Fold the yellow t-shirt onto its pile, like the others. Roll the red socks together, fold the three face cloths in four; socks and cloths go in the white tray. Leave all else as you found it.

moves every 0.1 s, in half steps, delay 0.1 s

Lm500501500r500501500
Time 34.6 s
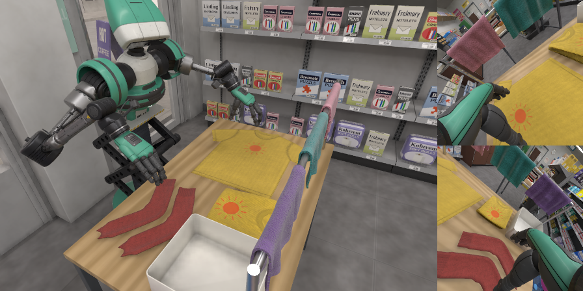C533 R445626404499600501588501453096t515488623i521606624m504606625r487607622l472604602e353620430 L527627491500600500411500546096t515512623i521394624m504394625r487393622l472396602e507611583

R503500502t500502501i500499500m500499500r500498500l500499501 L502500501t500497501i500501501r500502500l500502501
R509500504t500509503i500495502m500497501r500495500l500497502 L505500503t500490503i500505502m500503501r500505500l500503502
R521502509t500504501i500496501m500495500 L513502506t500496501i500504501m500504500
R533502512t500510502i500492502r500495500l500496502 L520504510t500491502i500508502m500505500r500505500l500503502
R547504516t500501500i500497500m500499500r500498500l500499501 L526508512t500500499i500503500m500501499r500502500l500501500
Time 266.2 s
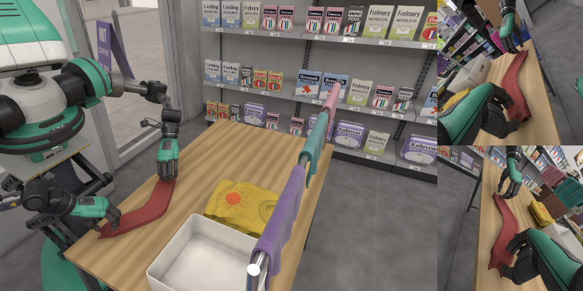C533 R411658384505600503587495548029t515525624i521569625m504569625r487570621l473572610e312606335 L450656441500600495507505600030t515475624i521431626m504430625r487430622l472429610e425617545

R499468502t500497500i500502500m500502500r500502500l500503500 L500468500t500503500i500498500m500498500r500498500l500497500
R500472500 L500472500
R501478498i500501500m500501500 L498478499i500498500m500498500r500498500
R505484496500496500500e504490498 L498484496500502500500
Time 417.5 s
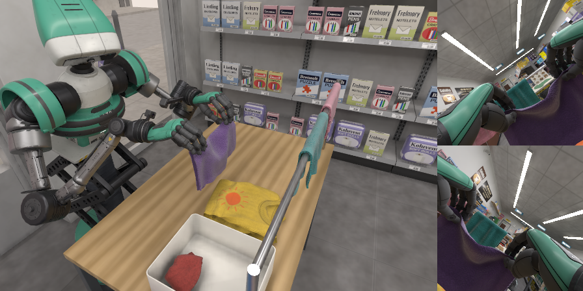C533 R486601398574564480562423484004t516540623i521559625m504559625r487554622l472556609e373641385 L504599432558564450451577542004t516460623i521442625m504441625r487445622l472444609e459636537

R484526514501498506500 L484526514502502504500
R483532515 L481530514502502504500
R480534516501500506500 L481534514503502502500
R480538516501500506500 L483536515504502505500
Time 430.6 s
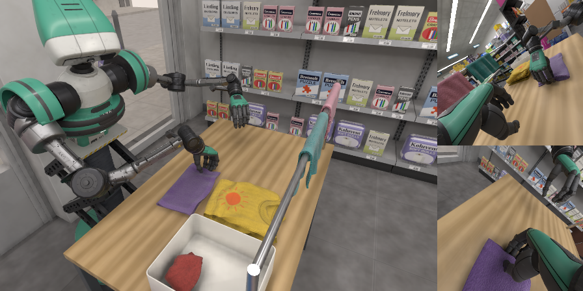C533 R483665457496600493553508585015t515535622i521565624m504565624r487563622l473565609e402633401 L520638501505590458489543590034t514477624i521428626m504429626r487428622l472426609e445619582

R498502496498500503500t501504499i500497499m500497500r500498500
Rt501504499i500497499l500498500
hold
Rr500499500
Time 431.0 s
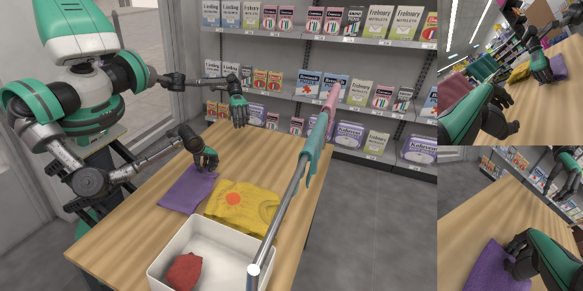C533 R482665456494600492553510584011t515537622i521562624m504564624r487561622l473563609e402633401 L520638501505590458489543590034t514477624i521428626m504429626r487428622l472426609e445619582

Rt501503500i500498500m500498500
hold
Ri500498500r500499500l500499500
Rt501504499i500497500m500497499r500498500l500498500
Rt501505499
hold
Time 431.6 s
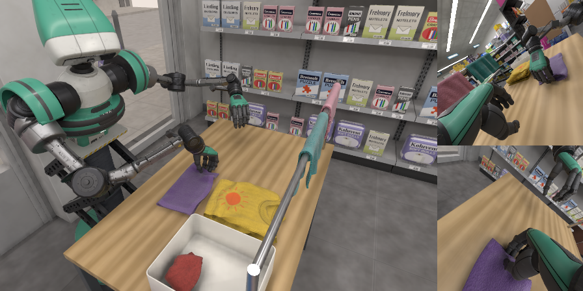C533 R482665456494600492553510584009t515538622i521561624m504562625r487559622l473561609e402633401 L520638501505590458489543590034t514477624i521428626m504429626r487428622l472426609e445619582

Ri500497499m500498500r500499500l500499500
Rm500497500r500499500
Rt500505499l500499500
Ri500497499r500499500
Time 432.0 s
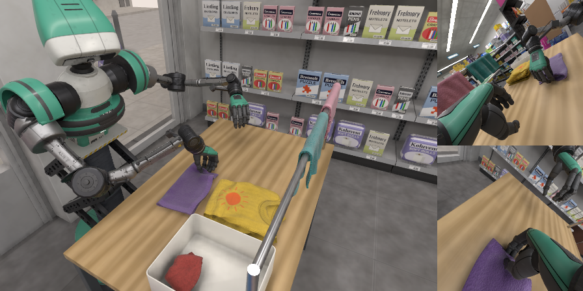C533 R482665456494600492553510584006t516539623i521560624m504561625r487558622l473560609e402633401 L520638501505590458489543590034t514477624i521428626m504429626r487428622l472426609e445619582

Rr500499500l500499500
Rt501505498i500496499m500497499l500499500
R500500500r500499500
R498496499501500498500t501505498
R497490498
R496484495504500498500l499499500
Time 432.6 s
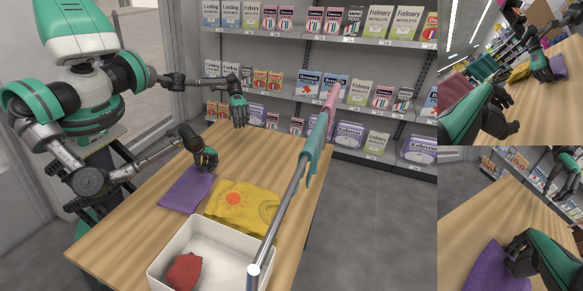C533 R482664456495600492553510585004t516540622i521558624m504559624r487556622l473559609e402633401 L520638501505590458489543590034t514477624i521428626m504429626r487428622l472426609e445619582

R497478493504500498500
R497474493505500496500
R497472493505500496500
R495474492507500497500
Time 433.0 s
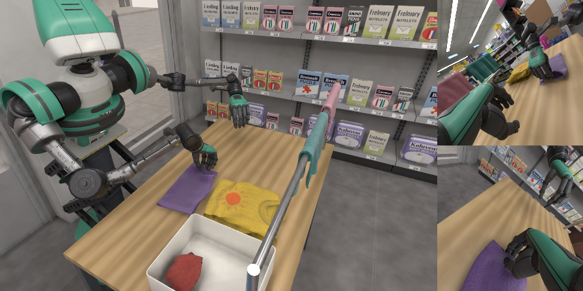C533 R482661455497600494553506585003t516540622i521558624m504558624r487556622l472558609e401633400 L520638501505590458489543590034t514477624i521428626m504429626r487428622l472426609e445619582

R495476490507500497500
R494476487507500497500
R492474483508498495500
R490472482509498494500
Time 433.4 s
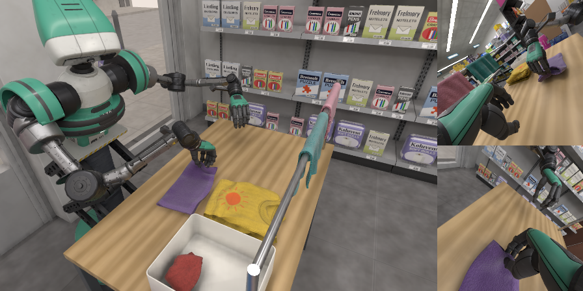C533 R481656453499600499553501585003t516540622i521558624m504558624r487556622l472558609e400633397 L520638501505590458489543590034t514477624i521428626m504429626r487428622l472426609e445619582

R489472476512496493500
R487474475512496493500
R487478472512496493500
R486480474512498493500t500504499
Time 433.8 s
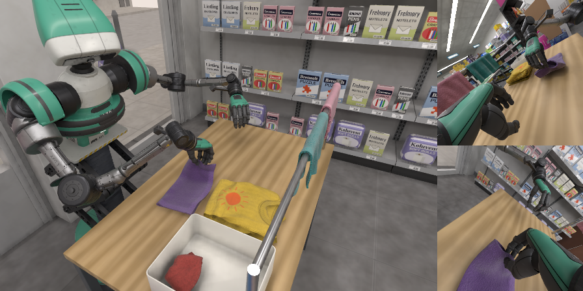C533 R479650449504600506551493586003t516540622i521559624m504558624r487556622l472558609e396634394 L520638501505590458489543590034t514477624i521428626m504429626r487428622l472426609e445619582

R485482471513498494500
R483482468514498493500
R483484460515496491500t500504499r500499500
R481486459517496492500m500499500
